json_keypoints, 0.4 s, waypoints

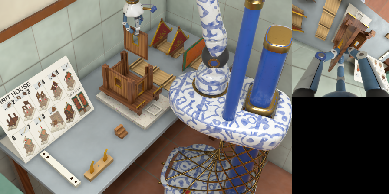R 443 -53 377, -5 -1 -100, 31 95 -3, 11, tips 0 -9 148, 13 9 148, -13 9 148. Base. Camera -162 1260 1408, 27 -65 -71, -92 -39 0
{"arm": {"points": [449.8, -51.5, 496.8, 438.5, -67.6, 377.4, 448.4, -37.9, 376.6], "thumb": [0.0, -9.4, 147.9], "index": [13.4, 8.7, 148.4], "middle": [-12.8, 8.9, 148.1]}, "base": [0.0, 0.0, 0.000]}

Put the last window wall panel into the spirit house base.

{"arm": {"points": [442.5, -42.6, 379.6, 435.6, -57.6, 260.3, 441.6, -38.5, 259.3], "thumb": [0.0, 7.0, 139.2], "index": [5.4, -6.1, 141.6], "middle": [-4.9, -5.5, 141.3]}, "base": [0.1, 0.0, 0.000]}
